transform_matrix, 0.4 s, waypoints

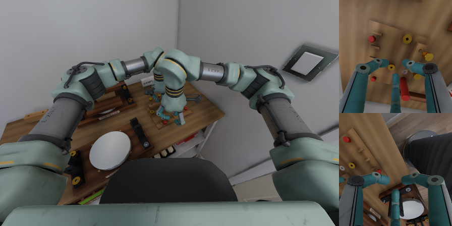R 403 -22 155, 0 0 -100, -87 48 0, 28, tips 0 -22 132, 19 11 132, -19 11 132. L 573 36 98, -1 0 -100, 24 97 0, 35, tips 0 25 146, 22 -13 147, -22 -12 147. Base. Camera 105 -1 555, 64 -1 -77, -1 -100 0
right matrix: -0.485 -0.875 -0.003 0.403 -0.875 0.485 0.000 -0.022 0.001 0.002 -1.000 0.155; gripper: 0.028; thumb: 0.000 -0.022 0.132; index: 0.019 0.011 0.132; middle: -0.019 0.011 0.132
left matrix: -0.970 0.242 -0.010 0.573 0.242 0.970 0.000 0.036 0.010 -0.003 -1.000 0.098; gripper: 0.035; thumb: 0.000 0.025 0.146; index: 0.022 -0.013 0.147; middle: -0.022 -0.012 0.147
base: 0.000 0.000 0.000

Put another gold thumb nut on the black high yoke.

right matrix: -0.485 -0.875 -0.003 0.403 -0.875 0.485 0.001 -0.023 0.000 0.003 -1.000 0.155
left matrix: -1.000 -0.006 -0.004 0.597 -0.006 1.000 0.000 -0.010 0.004 0.000 -1.000 0.047
